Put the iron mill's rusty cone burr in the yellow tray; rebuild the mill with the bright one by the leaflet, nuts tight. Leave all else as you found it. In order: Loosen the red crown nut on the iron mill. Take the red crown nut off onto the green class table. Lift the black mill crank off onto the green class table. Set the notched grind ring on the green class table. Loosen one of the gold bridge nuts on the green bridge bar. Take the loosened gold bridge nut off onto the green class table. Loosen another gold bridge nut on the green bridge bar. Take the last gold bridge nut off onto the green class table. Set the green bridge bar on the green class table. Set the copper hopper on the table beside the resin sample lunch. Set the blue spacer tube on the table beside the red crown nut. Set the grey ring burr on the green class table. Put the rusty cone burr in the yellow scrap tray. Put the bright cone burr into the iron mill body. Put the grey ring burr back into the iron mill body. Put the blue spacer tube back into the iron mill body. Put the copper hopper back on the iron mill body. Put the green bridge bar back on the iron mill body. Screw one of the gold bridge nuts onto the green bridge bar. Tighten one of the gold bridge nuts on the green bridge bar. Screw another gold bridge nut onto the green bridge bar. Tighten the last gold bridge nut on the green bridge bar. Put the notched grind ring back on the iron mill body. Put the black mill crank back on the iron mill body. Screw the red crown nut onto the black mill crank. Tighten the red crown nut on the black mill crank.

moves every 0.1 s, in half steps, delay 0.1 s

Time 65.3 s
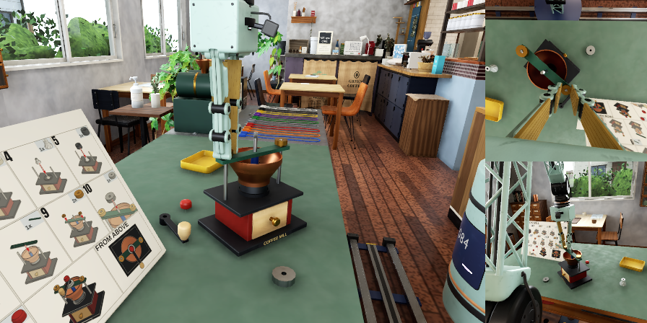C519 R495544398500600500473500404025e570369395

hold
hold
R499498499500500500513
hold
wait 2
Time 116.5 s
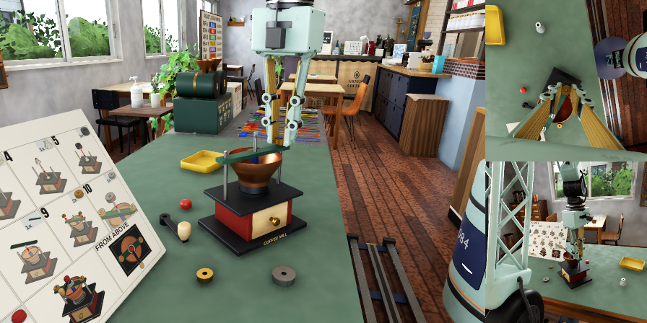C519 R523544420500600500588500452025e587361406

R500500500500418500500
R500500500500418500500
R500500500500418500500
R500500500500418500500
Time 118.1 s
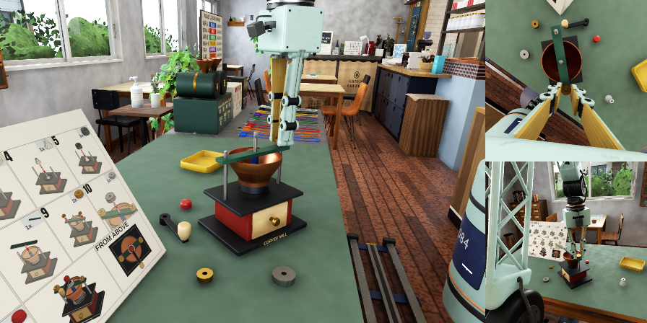C519 R523544420500600500459500591025e588361405

R499500499500418500500
R499500499500418500500
R499500499500418500500
R499500499500418500500
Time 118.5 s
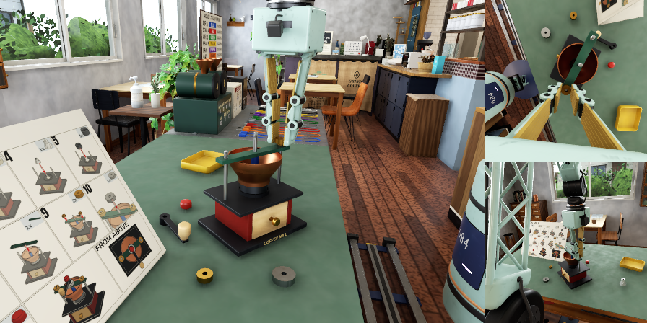C519 R523544420500600500413500550025e588361405

R499500499500418500500
R499500499500418500500
R499500499500418500500
R499500499500418500500
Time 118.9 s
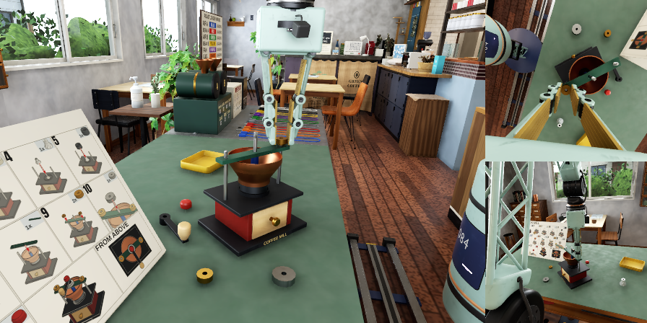C519 R523544420500600500401500490025e588361405

R500500497500418500500
R500500497500418500500
R500500497500418500500
R499500499500418500500
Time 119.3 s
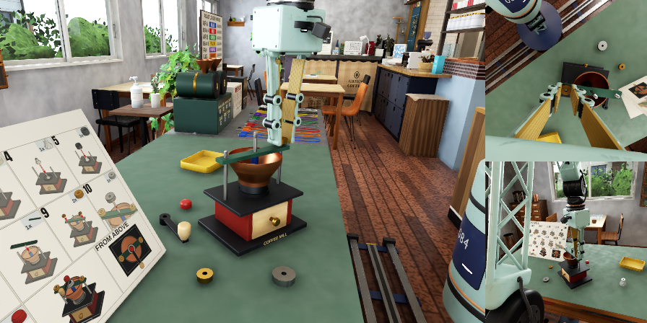C519 R523544420500600500425500434025e588361405

R499500499500428500500
R499500499500460500500
R500500497500488500500
hold
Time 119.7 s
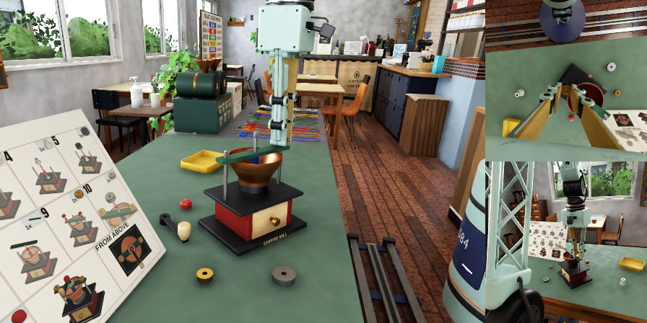C519 R523544420500600500459500409025e588361405

hold
R500500500500502500513
hold
hold
hold
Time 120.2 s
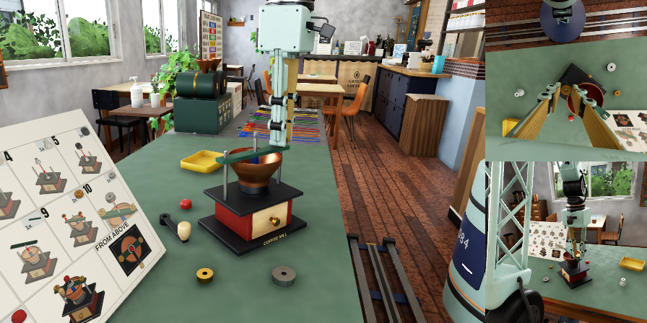C519 R523544420500600500459500409038e588361405

R500500500500510500500
R500500500500542500500
R500500500500570500500
R500500500500582500500
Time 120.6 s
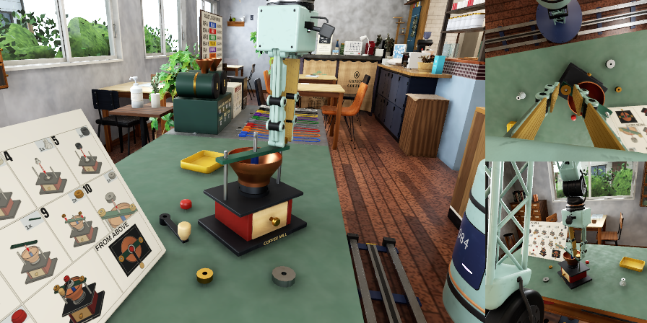C519 R523544420500600500447500416038e588361405

R500500500500582500500
R500500500500582500500
R500500500500584500500
R500500500500584500500
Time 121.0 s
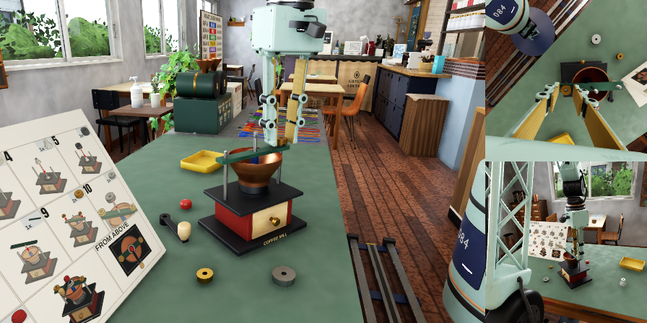C519 R523544420500600500407500462038e588361405

R500500500500582500500
R500500500500582500500
R500500500500582500500
R500500500500582500500
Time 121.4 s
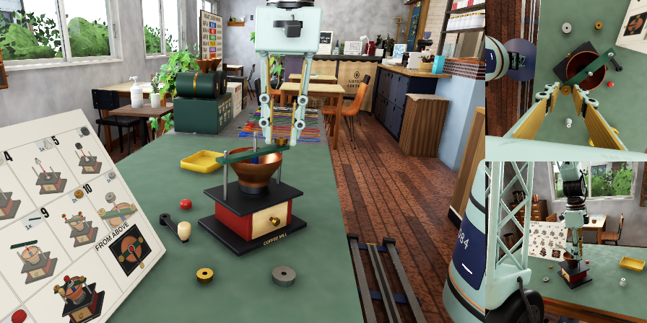C519 R523544420500600500403500525038e588361405

R500500500500582500500
R500500500500582500500
R500500500500582500500
R500500500500582500500
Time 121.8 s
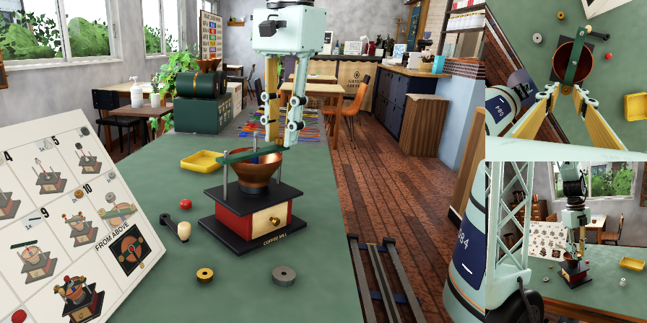C519 R523544420500600500436500577038e588361405

R500500500500582500500
R500500500500582500500
R499500499500582500500
R499500499500582500500
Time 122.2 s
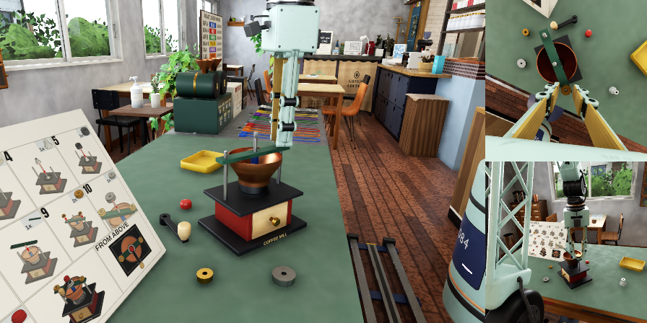C519 R523544420500600500493500600038e588361405

R501500499500572500500
R501500501500542500500
R500500500
hold
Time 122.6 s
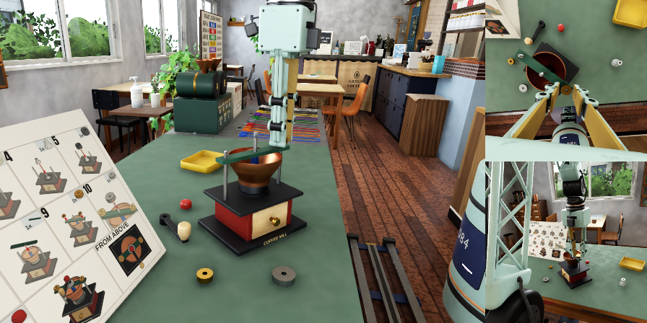C519 R523544420500600500541500591038e588361405

R500500500500498500462
hold
hold
hold
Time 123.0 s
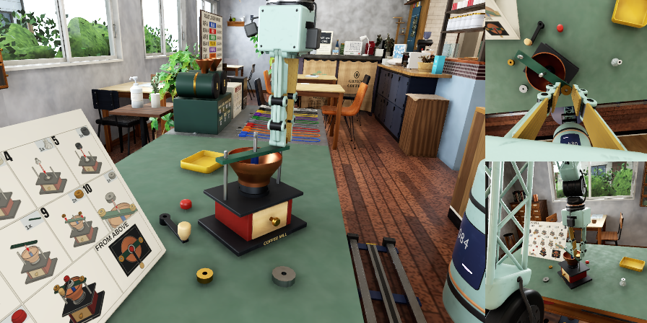C519 R523544420500600500541500591027e588361405

hold
hold
R500500500500490500500
R500500500500460500500
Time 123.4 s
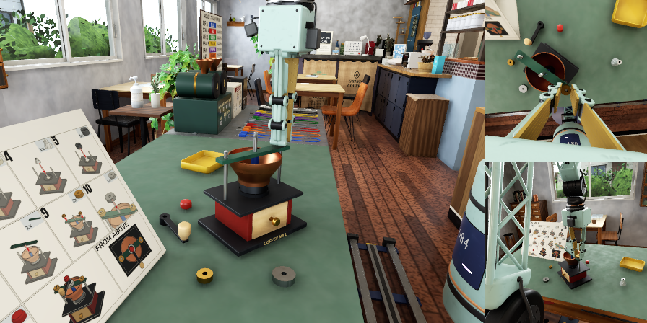C519 R523544420500600500541500591025e588361405

R500500500500434500500
R500500497500424500500
R499500499500422500500
R500500500500420500500
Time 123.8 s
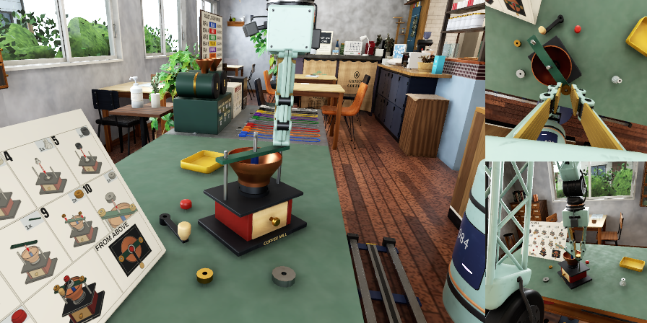C519 R523544420500600500501500600025e588361405

R500500500500422500500
R500500500500422500500
R500500500500422500500
R500500500500422500500
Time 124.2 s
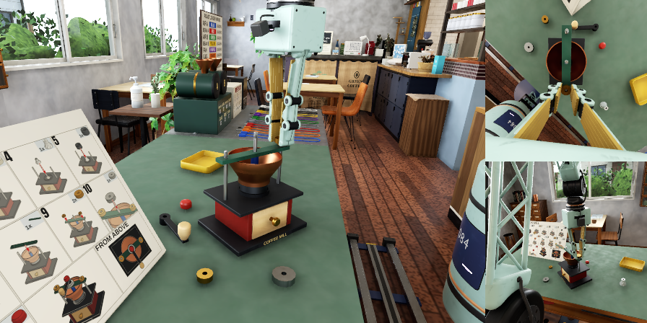C519 R523544420500600500444500583025e588361405

R500500500500422500500
R500500500500422500500
R500500500500420500500
R500500500500422500500
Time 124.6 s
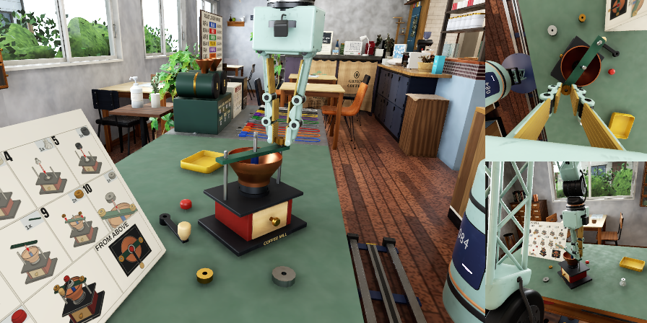C519 R523544420500600500407500537025e588361405

R500500500500422500500
R499500499500422500500
R499500499500420500500
R499500499500420500500
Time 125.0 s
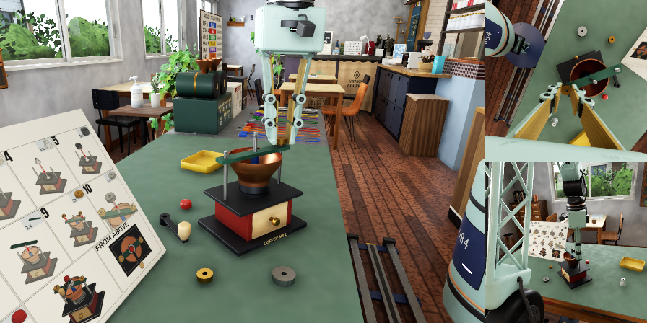C519 R523544420500600500402500479025e588361406

R500498500500432500500
R500494500500462500500
R500490500
hold
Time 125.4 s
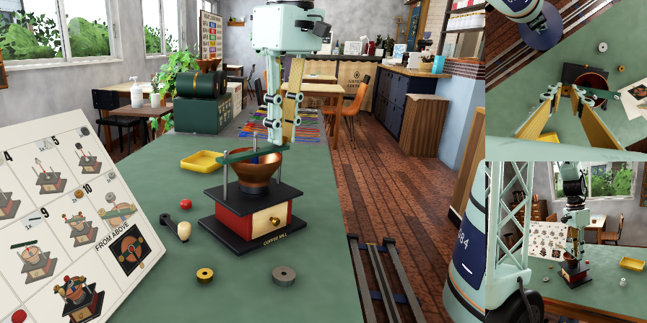C519 R523543420500600500423500437025e588361405

R500498500500500500500
hold
hold
R499484501
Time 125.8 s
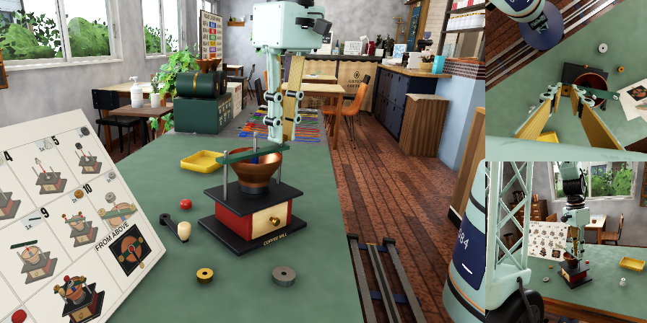C519 R523542420500600500423500436025e589361405

R499470501500502500500
R495470509500508500500
R489486520500516500500
R480512541499522499500
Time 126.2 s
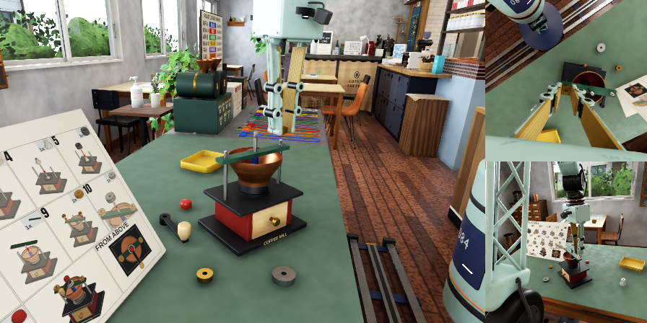C519 R523537421500600500421500438025e593359404

R470534560500526500500
R462552574501530501500
R462558580503532500500
R461564582504534501500
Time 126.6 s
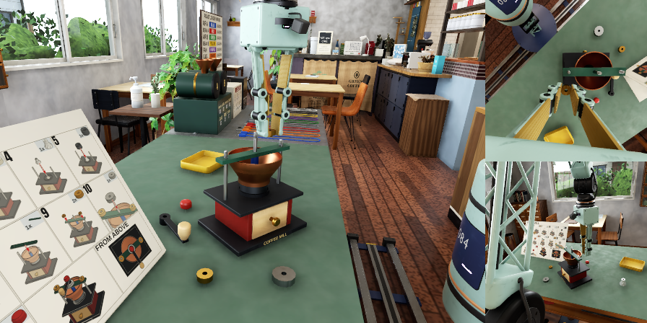C519 R517543432501600498411500454025e583364413

R461572576506536503500
R468580566506536503500
R472590556506538503500
R478598543504538504500
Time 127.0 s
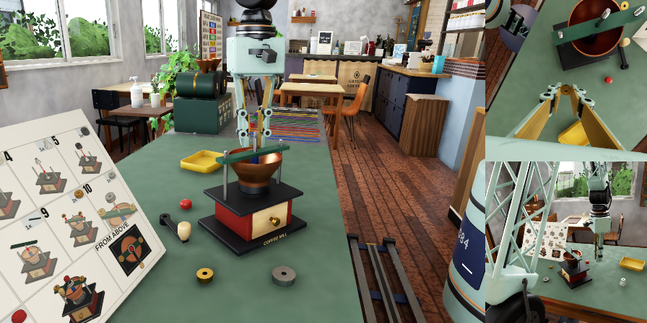C519 R509559448502600498402501479025e567375426

R485602530504536504500
R493592516504530504500
R497576506503524503500
R501550499
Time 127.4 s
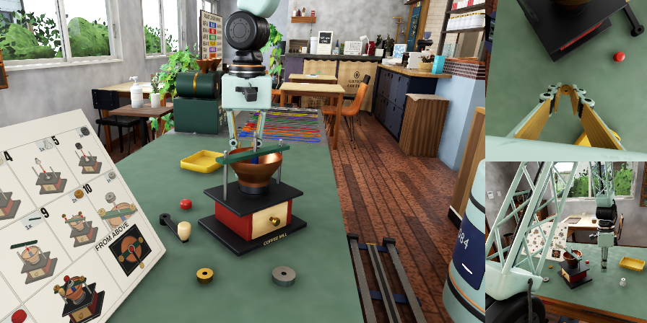C519 R505580456501600499400501506025e551389436

R500532497501504501500
R500514497
R500504500
hold
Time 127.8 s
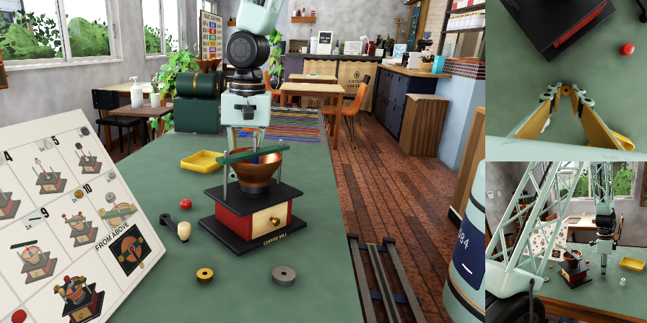C519 R505588455500600500401500512025e546394438

hold
R500500500500500500520
hold
hold
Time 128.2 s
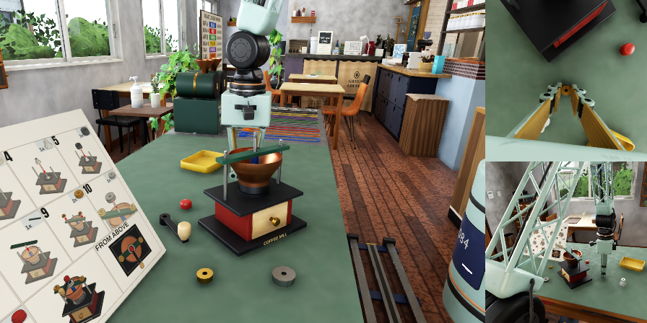C519 R506588455500600499401500512025e546394438

hold
hold
hold
R500498500
R500484500
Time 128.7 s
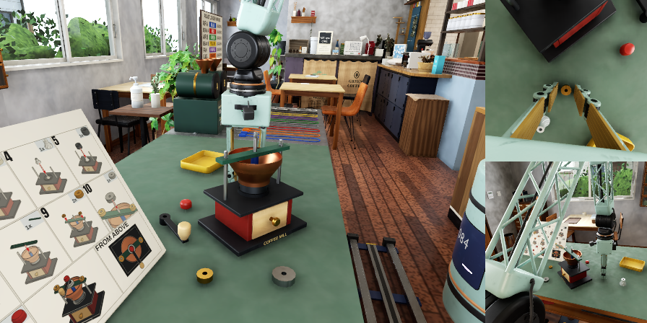C519 R506588455500600500401500512045e546394438

R500466500
R499442499500508500500
R500426497500516500500
R501410487501524499500
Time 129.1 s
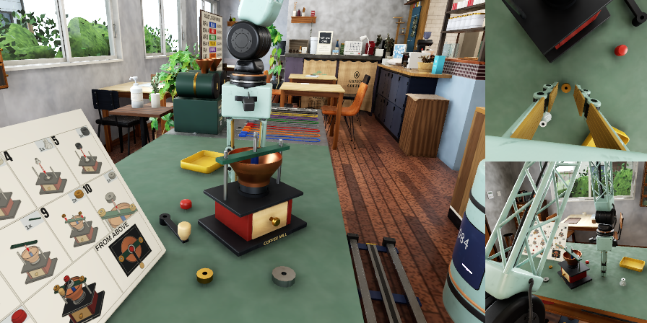C519 R505581455500600500401500514045e551389436

R502400477501530499500
R502400466499532499500
R503404456499532499500
R503412442499532499500
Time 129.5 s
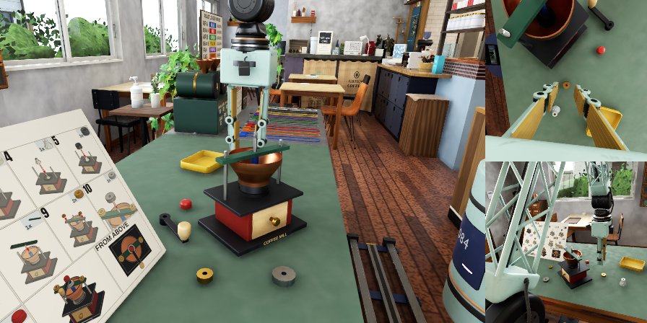C519 R506560451499600501406499534045e565376426

R504418429497532497500
R507428421497530497500
R505436414497530497497
R508440408497530497500
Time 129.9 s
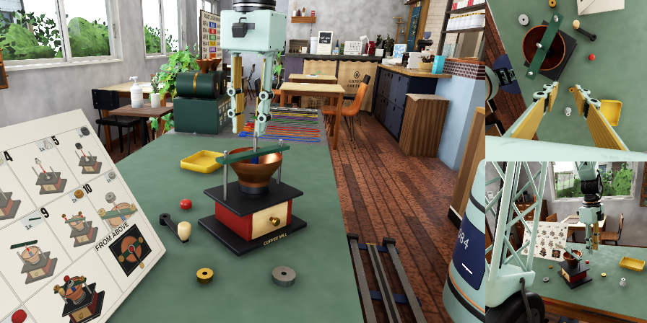C519 R507542437499600501417499555045e579366414

R506444409496528499500
R506450415496526499500
R507456423496524499500
R504478443494520497500
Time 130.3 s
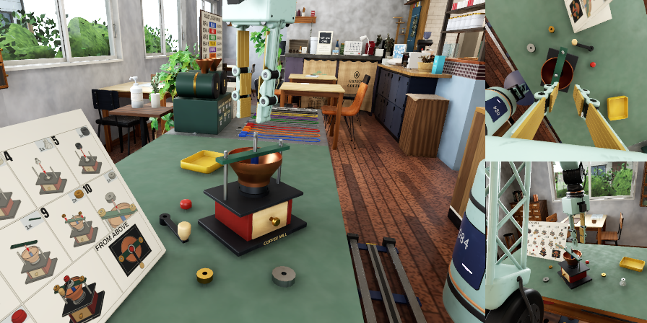C519 R508530418499600502430498572042e590360402

R502502463494516497500
R500524483496510499500
R501530493
R500520500
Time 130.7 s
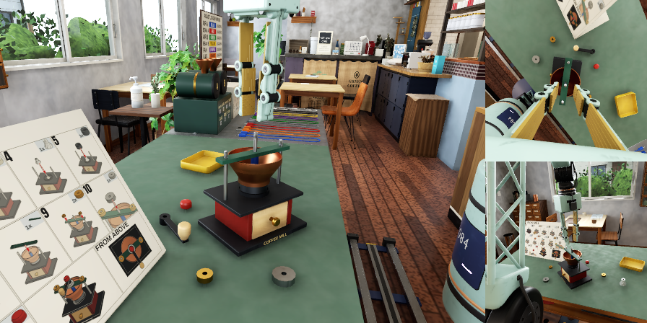C519 R509529409500600501439499580042e591360398

hold
hold
hold
R500518500
